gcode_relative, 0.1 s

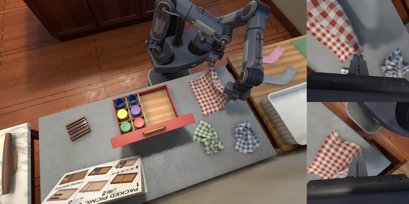R 309 63 939, 0 0 -100, -71 70 0, 2. L 553 63 939, 0 0 -100, 71 71 0, 2. Base. Camera 759 -421 1730, -37 10 -93, 29 96 -2

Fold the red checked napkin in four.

T1 G91 G1 X1.0 Y4.1 Z-3.9 A0.0 B0.0 C0.0 S0.0
T2 G91 G1 X0.2 Y4.5 Z-3.0 A0.4 B0.2 C0.5 S0.0
